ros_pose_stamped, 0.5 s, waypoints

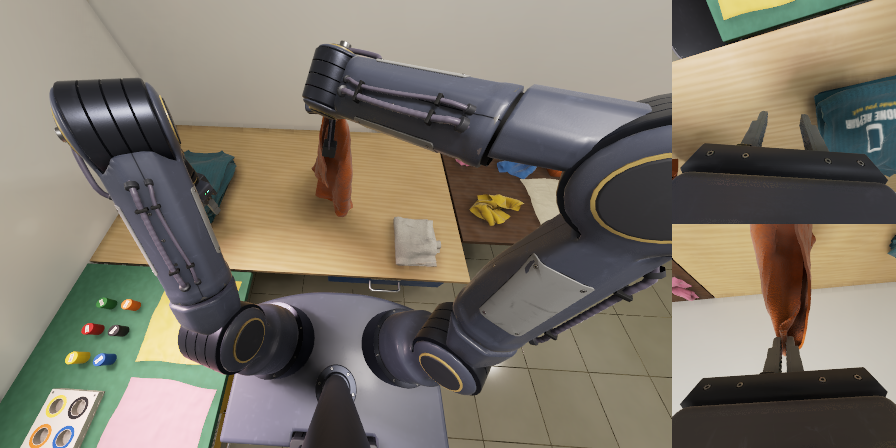R 522 26 1229, 77 0 -64, 0 100 0, 6. L 420 430 941, 0 0 -100, 33 94 0, 46. Base. Head 3 60. Camera 37 6 1545, 49 2 -87, 5 -100 0
right_pose: {position: {x: 0.5218, y: 0.0258, z: 1.2288}, orientation: {x: 0.001, y: 0.906, z: -0.001, w: 0.423}}
right_gripper: {position: 0.0060}
left_pose: {position: {x: 0.4200, y: 0.4296, z: 0.9413}, orientation: {x: 0.168, y: 0.986, z: -0.001, w: 0.002}}
left_gripper: {position: 0.0463}
base: {forward: 0.0000, left: 0.0000, turn_left: 0.000}
head: {pan: 0.051, tilt: 1.052}

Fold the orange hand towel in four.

right_pose: {position: {x: 0.5224, y: 0.0243, z: 1.2276}, orientation: {x: 0.001, y: 0.906, z: -0.001, w: 0.423}}
right_gripper: {position: 0.0075}
left_pose: {position: {x: 0.4201, y: 0.4282, z: 0.9420}, orientation: {x: 0.173, y: 0.985, z: 0.000, w: 0.001}}
base: {forward: -0.0635, left: 0.0464, turn_left: 0.002}
head: {pan: 0.054, tilt: 1.052}
